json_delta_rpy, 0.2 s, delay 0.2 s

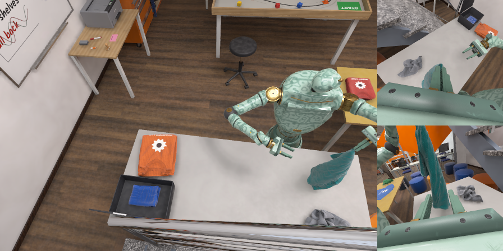R 473 -110 352, 26 94 -21, 97 -26 1, 40. L 501 165 556, 41 -57 -71, -81 -58 1, 2. Base. Camera 1206 -483 1766, -50 -18 -85, -19 98 -9

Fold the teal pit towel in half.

{"right": {"position": {"x": 0.0, "y": 0.1, "z": -0.5}}, "left": {"position": {"x": 0.8, "y": 0.2, "z": -0.7}, "grip": 0.00}}
